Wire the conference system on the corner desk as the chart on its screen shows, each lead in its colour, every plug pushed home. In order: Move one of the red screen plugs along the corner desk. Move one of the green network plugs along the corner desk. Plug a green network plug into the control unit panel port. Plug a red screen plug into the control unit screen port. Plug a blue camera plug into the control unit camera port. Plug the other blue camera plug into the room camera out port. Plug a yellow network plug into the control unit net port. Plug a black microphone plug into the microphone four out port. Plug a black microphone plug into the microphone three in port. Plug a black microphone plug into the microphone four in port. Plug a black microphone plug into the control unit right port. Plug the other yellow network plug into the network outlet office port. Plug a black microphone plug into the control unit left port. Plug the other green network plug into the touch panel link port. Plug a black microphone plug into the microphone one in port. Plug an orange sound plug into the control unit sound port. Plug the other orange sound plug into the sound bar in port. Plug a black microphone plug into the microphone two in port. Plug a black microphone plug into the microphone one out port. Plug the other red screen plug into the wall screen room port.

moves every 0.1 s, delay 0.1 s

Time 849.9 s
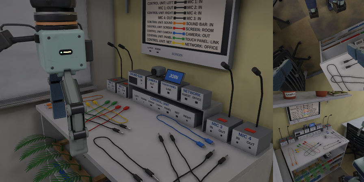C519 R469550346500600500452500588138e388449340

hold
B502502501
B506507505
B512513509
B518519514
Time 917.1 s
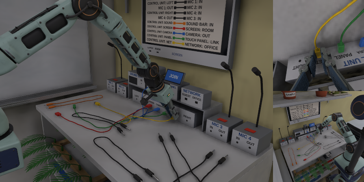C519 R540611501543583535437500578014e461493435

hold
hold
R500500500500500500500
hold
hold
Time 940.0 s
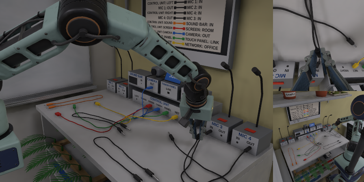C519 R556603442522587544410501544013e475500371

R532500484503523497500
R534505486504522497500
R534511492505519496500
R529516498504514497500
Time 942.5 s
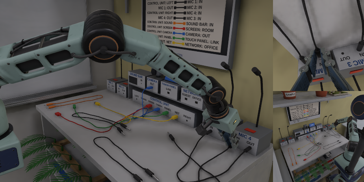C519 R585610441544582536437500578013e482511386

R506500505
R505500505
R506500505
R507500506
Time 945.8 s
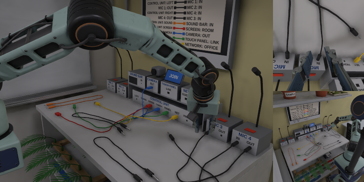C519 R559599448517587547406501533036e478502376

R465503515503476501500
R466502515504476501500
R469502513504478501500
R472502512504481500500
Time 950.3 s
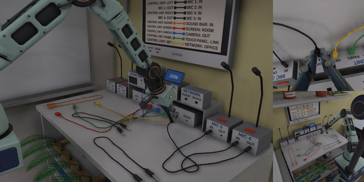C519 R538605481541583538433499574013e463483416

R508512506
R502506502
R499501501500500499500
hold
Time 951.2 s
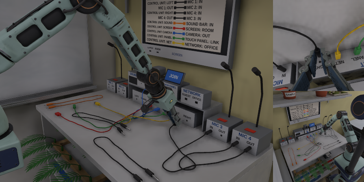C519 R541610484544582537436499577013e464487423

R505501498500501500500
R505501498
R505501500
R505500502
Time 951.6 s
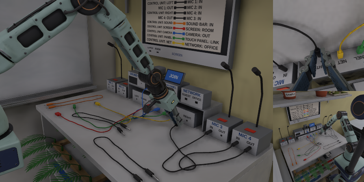C519 R543611484544582537437499578013e465488423

R505500504
R504500504
R504500504
R504500504
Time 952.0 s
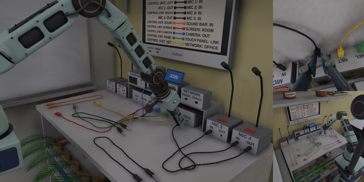C519 R545611485544582537437500578013e465490423

R505500503
R505500503
R505500503
R505500503
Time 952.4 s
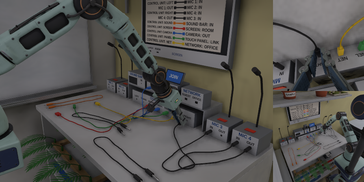C519 R547611487544582537437499577013e466491424

R506500504
R507500505
R506500504
R506500504
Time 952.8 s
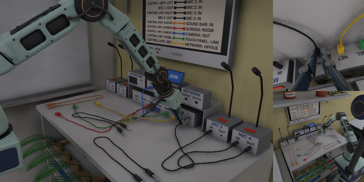C519 R548611488544582536437499577013e467492425

R508500506
R509500507
R511500508
R511500508
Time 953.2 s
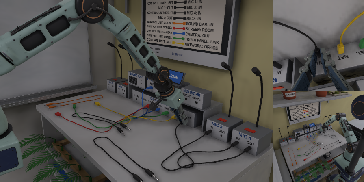C519 R549611489543583536437499578013e467494425

R511500508
R511500508
R511500508
R501501500501500499500
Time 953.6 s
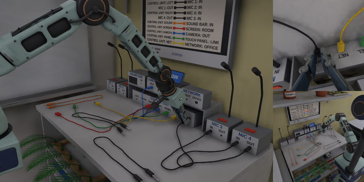C519 R551611490542583535437499577013e468495426

R500500499501500498500
hold
hold
hold
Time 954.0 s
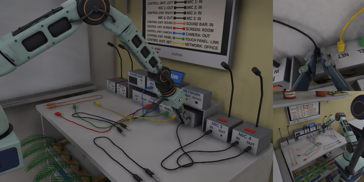C519 R551611490544582536437499577013e468495426

hold
R501500499501501499523
hold
R500500500500500499500
R499500501
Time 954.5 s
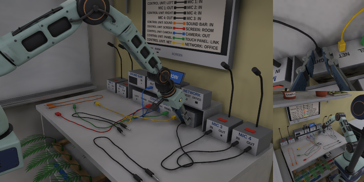C519 R551611490545582537437499578029e468494426

hold
hold
R497495498
R491484493
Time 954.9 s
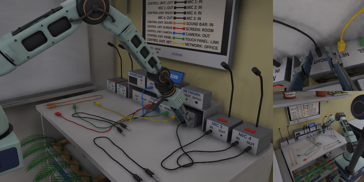C519 R551610490545582536437500578036e467494426

R480475488500499500500
R466474484499498501500
R455478484498496501500
R448484485498495501500
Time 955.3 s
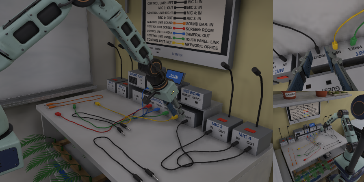C519 R540600484544582537435500576036e461483421

R445490487497494502500
R445493490496492502500
R445494498496489503500
R445496510495485504500
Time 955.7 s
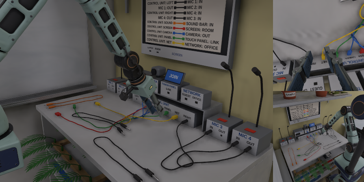C519 R515596479539584538427503569036e449469416

R451498522494481504500
R457499534494477504500
R464499539495475504500
R467500542496474504500
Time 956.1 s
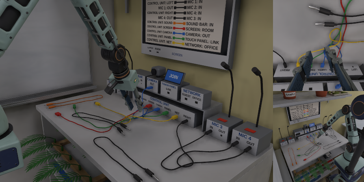C519 R495594489523589540410504544036e444466414

R468501544498474503500
R469501543499475503500
R469500543501474503500
R469500543502474503500
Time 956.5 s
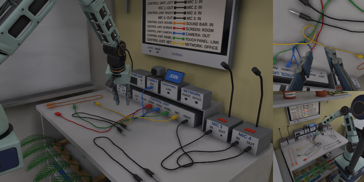C519 R481594508503591542400501506036e452472416

R470501541503475503500
R468502543505475503500
R469503543506476502500
R468505544507477502500
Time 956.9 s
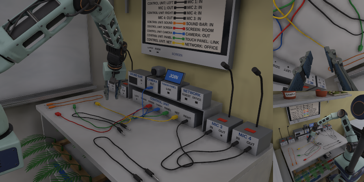C519 R467595526483588543405497468036e463485422

R468509545507479502500
R471513542507483501500
R476513535506487501500
R481511526504491501500
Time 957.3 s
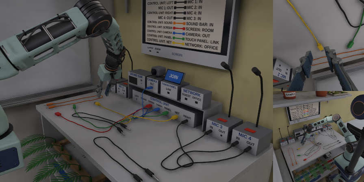C519 R453599545467584544419500441036e468502433

R489507516503496500500
R495503507502499500500
R500500501
hold
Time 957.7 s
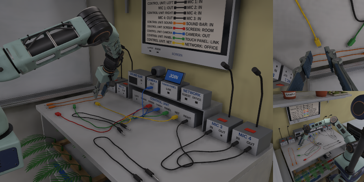C519 R449601551464582544423501436036e467509440

hold
R497512504500495500500
R494524508499490501500
R493528508499492501500
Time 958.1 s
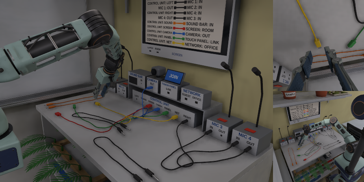C519 R448604552462582542427501432036e468511441

R496523504
R498516501
R500510500
R500505500
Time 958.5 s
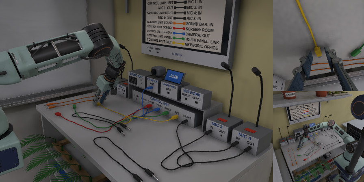C519 R447613554459582540430500429036e467521446

R500502500
hold
hold
R500502500500500500490
R500502500500500500490
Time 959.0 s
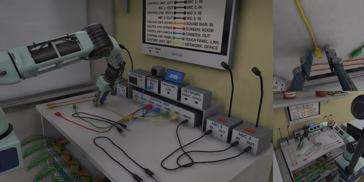C519 R447614554459582540430500429036e467521446

R501502500500500499490
R501502500500500499474
hold
R501501501500500500500
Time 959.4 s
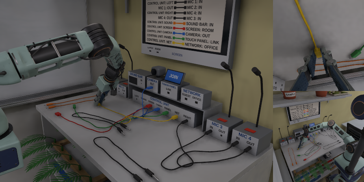C519 R447614554459582540430500428015e467521446

hold
hold
R501493500
R503479498
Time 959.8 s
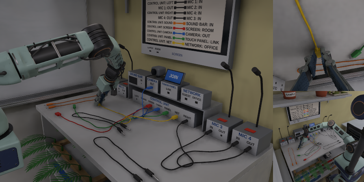C519 R447614554459582540430500428014e467522446

R507463493499502500500
R514453486497505500500
R522451480496508499500e500462477
R528456475495511499500e499463474
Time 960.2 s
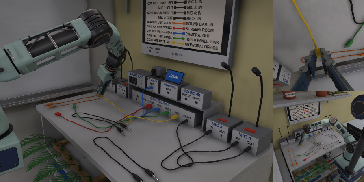C519 R452597550462583541426499433014e467511441

R533465470494515499500e496463473
R538475466493519498500e494464472
R541486463493521498500e493468474
R543495462494522498500
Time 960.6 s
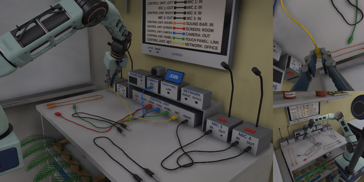C519 R467583536475588541412497453014e466494428

R543499460495522497500
R543499460496523497500
R543499461497523497500
R543500461498523497500
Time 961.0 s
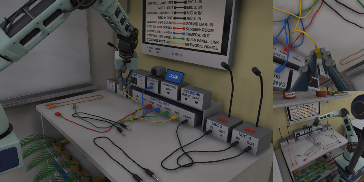C519 R486583519493591541401498487014e462482418

R543500461499523497500
R542500461500524497500
R543501461501524497500
R543501461502523496500
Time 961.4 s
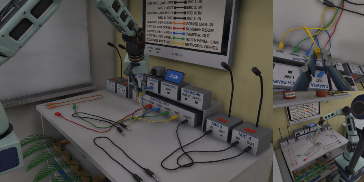C519 R505583502511591540403502523014e457475411

R542500461503523496500
R542500462505523496500
R543501463506522496500
R545502463507522497500
